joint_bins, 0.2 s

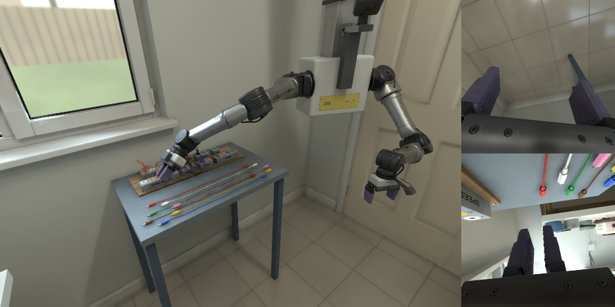R joints 92 38 118 81 -38 -49 85, 295 -866 902, 42 -63 -65, 84 55 0, 17. L joints 40 13 -62 95 41 -102 64, 449 8 766, 0 0 -100, 0 -100 0, 94. Torso joints 314. Base. Camera 1133 -693 1371, -90 12 -43, 15 99 -5

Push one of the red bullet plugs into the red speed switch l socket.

109 120 141 121 181 144 110 45 128 128 128 128 128 128 128 255 128 128 128 128
